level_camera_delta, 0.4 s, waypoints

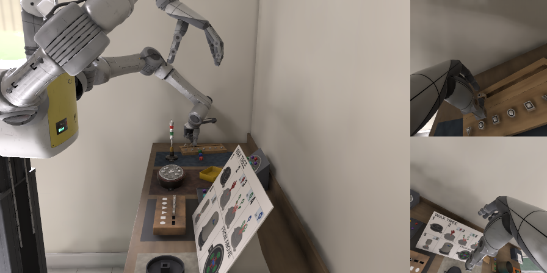R -27 110 998, 0 100 0, 100 0 -6, 104, tips 9 -10 133, 25 112 135, 7 113 135, -11 113 131. L -50 633 1836, -3 99 10, 34 10 -93, 10, tips 17 -32 122, 18 -69 124, 7 -47 80, -11 -44 71. Base. Camera 1468, 1 31 95, 100 -2 0

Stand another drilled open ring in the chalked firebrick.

R500500500500500500500 L499500500500500500494t500496500i500505500m500500500r500500500 B500500500
